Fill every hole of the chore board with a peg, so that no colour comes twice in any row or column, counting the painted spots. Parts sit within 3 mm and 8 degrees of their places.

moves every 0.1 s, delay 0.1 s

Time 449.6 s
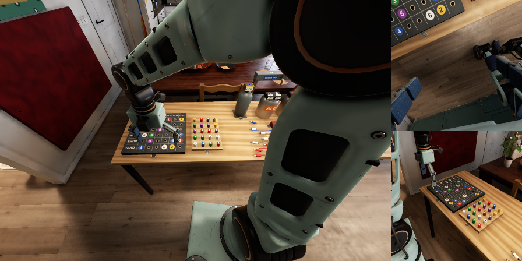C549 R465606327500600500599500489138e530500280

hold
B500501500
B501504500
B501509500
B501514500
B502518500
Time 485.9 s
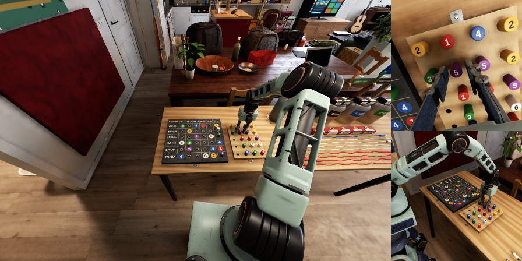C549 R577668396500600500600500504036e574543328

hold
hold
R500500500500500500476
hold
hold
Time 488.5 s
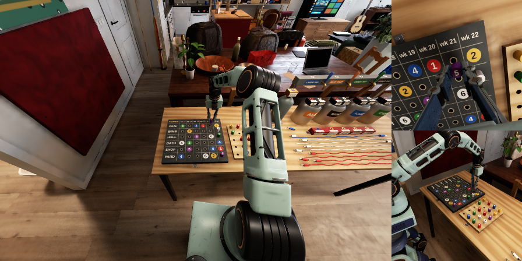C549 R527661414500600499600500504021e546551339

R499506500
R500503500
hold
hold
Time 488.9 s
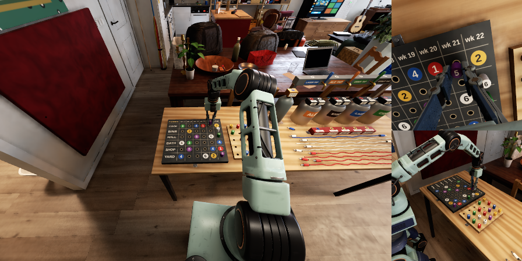C549 R526663414500600500600500504021e546552340

hold
R500502500
R500505500
R500508500
R500510499e503506502
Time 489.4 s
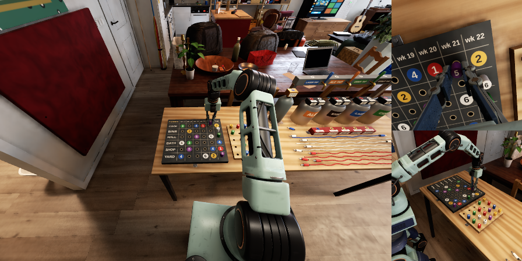C549 R527665414500600500600500504021e546553340

R500509499
R500507500
hold
R500502500
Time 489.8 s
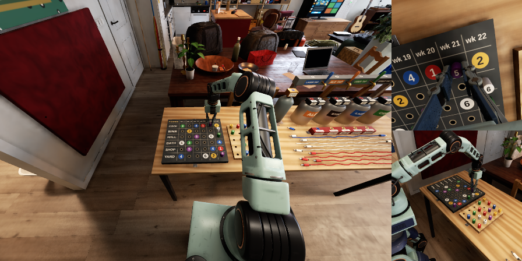C549 R527668414500600500600500504021e546555341

hold
hold
R500501500500500500515
R500500500
hold
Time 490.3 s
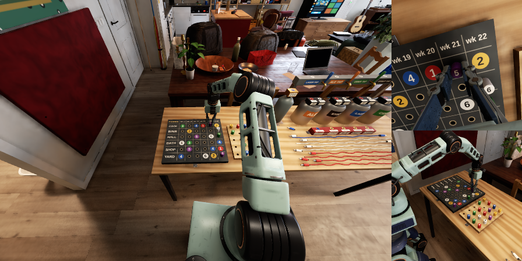C549 R527668414500600500600500504024e546555341

R500498500
R500495500
R500490500
R501482499
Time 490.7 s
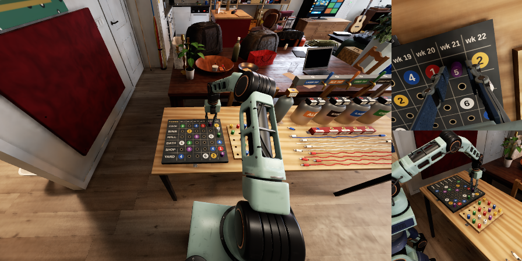C549 R527666414500600500600500504036e547553340

R505475497
R517475490
R530480482
R539488476
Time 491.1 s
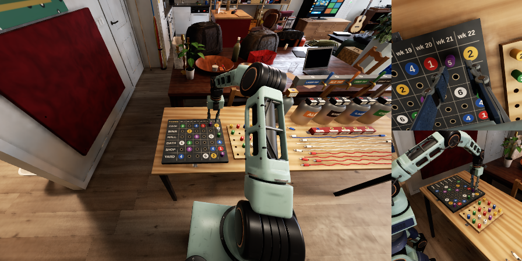C549 R534656410500600500600500504036e551544335

R542495473
R543499472
R544500472
R545500471
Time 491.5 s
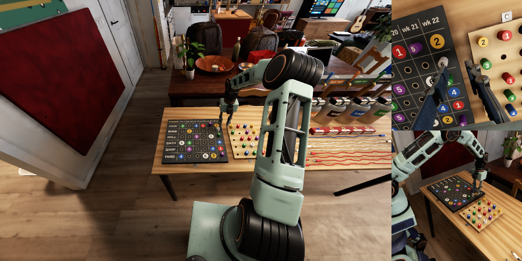C549 R550655400500600501600500504036e559536329

R544500472e525489481
R543502473e525492482
R540506475
R532514480
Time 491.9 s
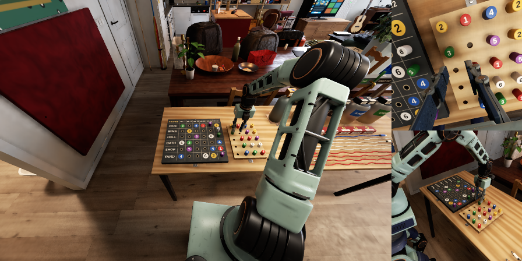C549 R572656387500600501600500504036e572530319

R521521486
R511523493
R503522497
R499516500
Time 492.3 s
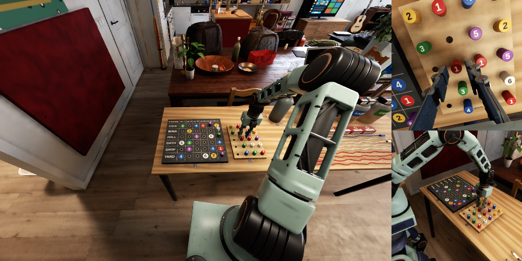C549 R578664383500600500600500504036e576533320

R499509501
R500504500
hold
hold
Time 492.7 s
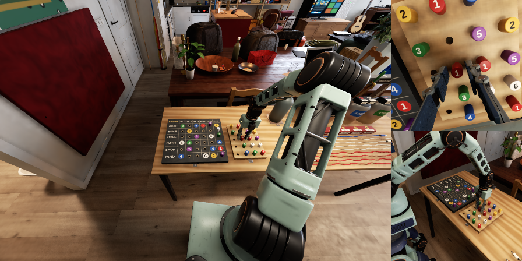C549 R578668383500600500600500504036e576535322

hold
R501499500500500500476
hold
R500500500
hold
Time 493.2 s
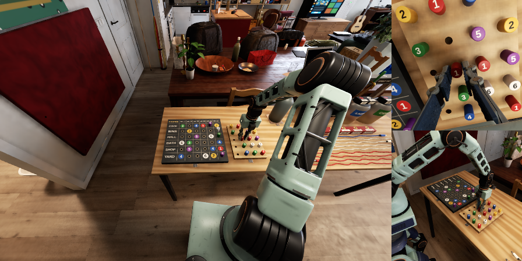C549 R578668383500600500600500504021e576535322

hold
hold
R500498500
R500494500
R500487500
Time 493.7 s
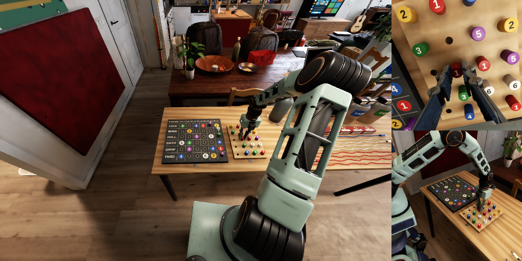C549 R578667383500600500600500504021e576535321

R498480500
R490475499
R477473498
R465479497
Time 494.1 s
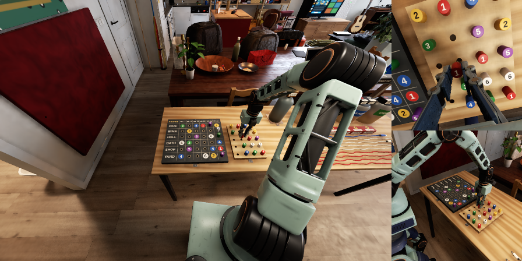C549 R573656382500600501600500504021e572528317

R456489496
R451495496
R450498495
R449500495
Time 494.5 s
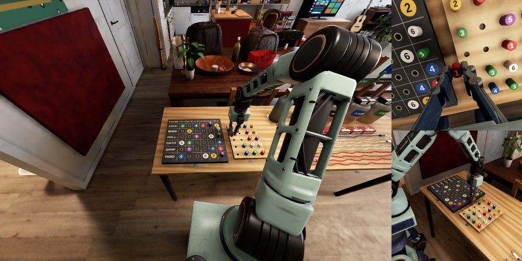C549 R553653380500600500600500504021e562523317

R450502495e480498505
R456506496
R462511496
R472515497
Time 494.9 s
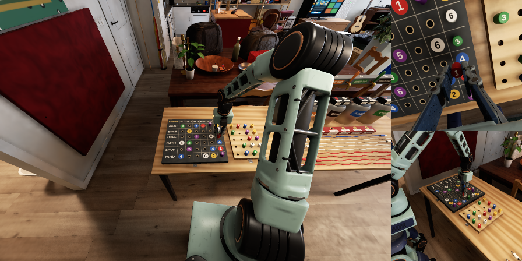C549 R535655378500600500600500504021e554523319

R483518498
R492517499
R497512500
R499506500
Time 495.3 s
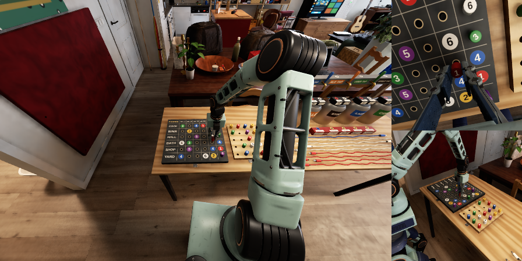C549 R528662377500600500600500504021e550526323

hold
hold
R501503500
R500506500
R500508500
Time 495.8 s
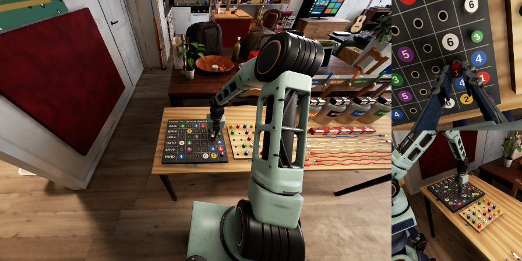C549 R528664377500600500600500504021e549528325

R500510500
R500510500
R500507500
R500503500
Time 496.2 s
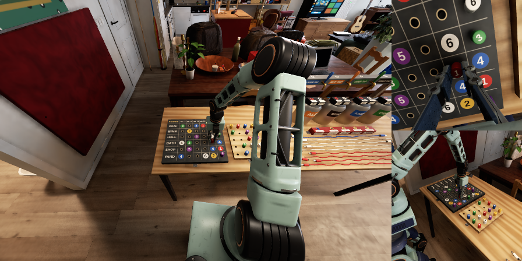C549 R528668377500600500600500504021e549530326

hold
hold
R500502500500500500515
R500501500
hold
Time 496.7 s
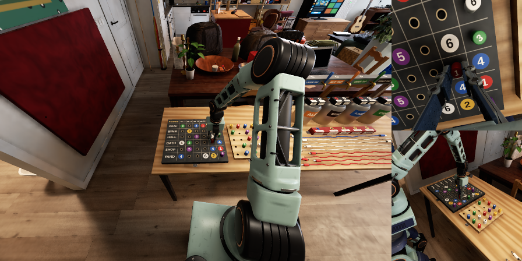C549 R528668377500600500600500504026e549530326

R500498500
R500494500
R500489500
R502481501
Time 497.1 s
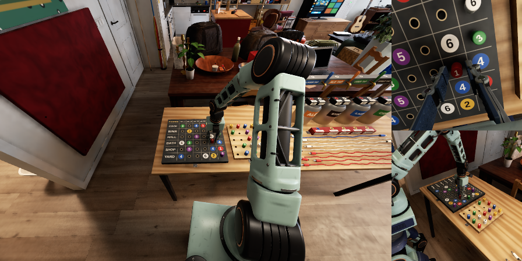C549 R528667377500600500600500504036e549529326

R507474504
R521476510
R535482518
R545490523
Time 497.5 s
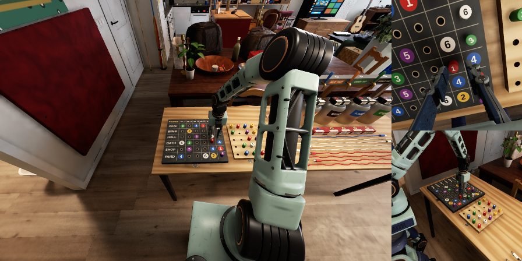C549 R534657380500600500600500504036e554525321

R548497524
R548502523
R547505523
R538512519
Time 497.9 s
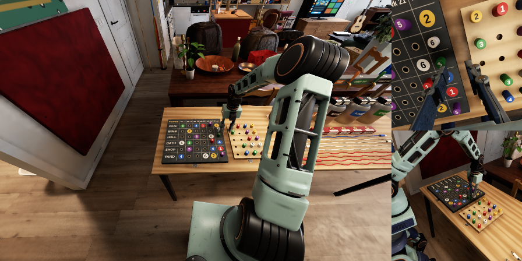C549 R555655391500600500600501504036e565532324

R528520514e516522510
R515524507e510519510
R504523502e503513508
R499516500
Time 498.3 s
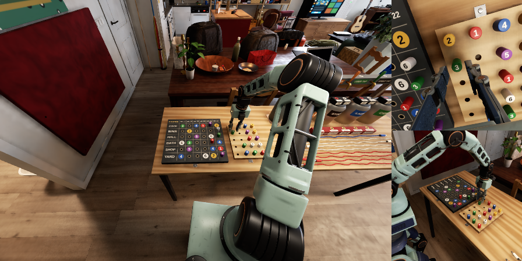C549 R565663396499600499600501504036e569539328

R499510500
R500504500
hold
hold
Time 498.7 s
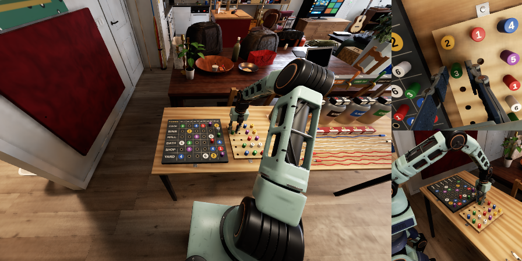C549 R565668396500600500600500504036e569542329

R500500500
R500500500500500500476
hold
hold
hold
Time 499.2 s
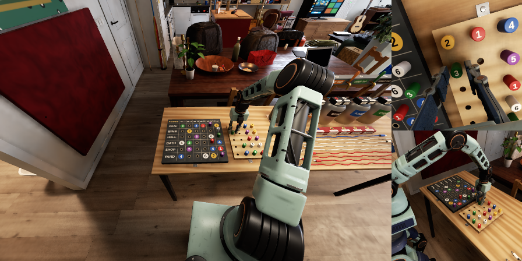C549 R565668396500600500600500504023e569542329

hold
hold
hold
R500497500
R500491500
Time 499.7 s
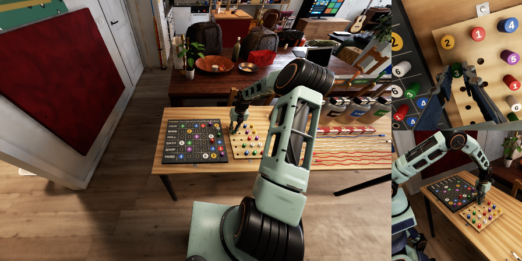C549 R565668396500600500600500504021e569542329

R499483500
R496477501
R485474503
R472475505
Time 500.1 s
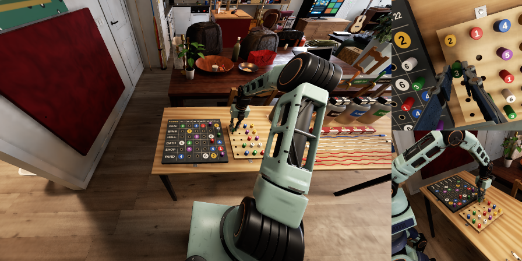C549 R562658397500600500600500504021e567536326

R460483507
R454492509
R452499509
R452503508
